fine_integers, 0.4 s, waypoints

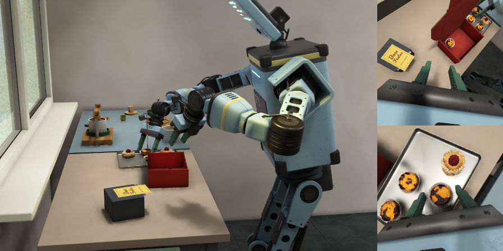R 567 -240 26, 33 38 -86, 76 -65 0, 73. L 427 263 226, 37 -46 -81, -79 -62 0, 44. Base. Camera 453 1843 703, -4 -97 -26, -100 4 0
56655,-24032,2616,-25764,-11901,-7029,7253,42747,26283,22599,24773,-12044,8119,4393,0,0,0

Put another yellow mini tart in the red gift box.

56636,-24066,2602,-25742,-11940,-7025,6658,42771,26275,22573,24768,-12025,8103,4393,4,1,0
